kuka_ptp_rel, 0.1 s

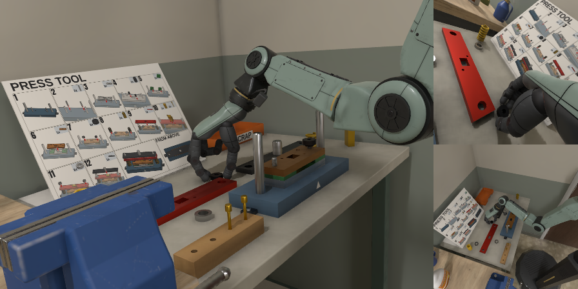R joints -32 17 90 27 -82 -47, 497 390 19, 0 0 -100, 14 99 0, 30, tips 19 32 149, 31 81 150, 8 80 150, -13 48 80. Torso joints 688. Base. Camera -389 382 306, 97 0 -24, -2 -100 -8

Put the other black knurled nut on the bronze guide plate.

GRIP(21.7)
SET_thumb({thumb_x 0.0, thumb_y 1.0, thumb_z 0.0})
SET_index({index_x 0.0, index_y -1.4, index_z 0.0})
SET_middle({middle_x 0.0, middle_y -1.7, middle_z 0.0})
